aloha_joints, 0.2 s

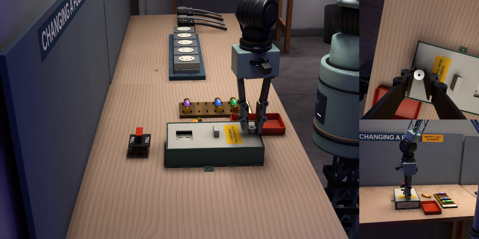R joints -46 32 120 0 28 129, 477 460 91, 0 0 -100, 99 12 0, 26. Torso joints 227. Camera 703 1812 756, -1 -90 -43, -100 2 -2
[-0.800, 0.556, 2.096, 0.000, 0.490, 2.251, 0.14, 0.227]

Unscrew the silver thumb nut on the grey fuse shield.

[-0.801, 0.556, 2.096, 0.000, 0.490, 1.894, 0.00, 0.227]
